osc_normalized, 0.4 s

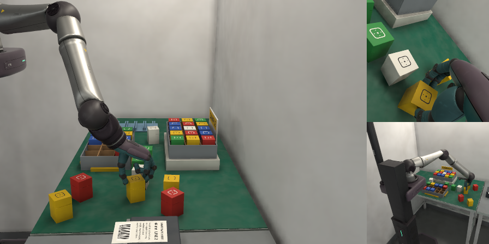R 599 -330 66, 0 0 -100, 93 36 0, 43, tips 15 17 124, 24 76 125, 7 75 125, -10 41 66, -21 39 60. Base. Camera 667 -1239 520, 7 95 -29, 100 -6 3

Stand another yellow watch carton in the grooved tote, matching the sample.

[-0.001, -0.004, 0.075, 0.000, 0.000, 0.000, 0.47, -0.003, 0.066, -0.012, -0.003, -0.048, -0.004, -0.004, -0.046, -0.012, 0.000, -0.001, -0.032, 0.006, 0.007, -0.025, 0.000, 0.000, 0.000]
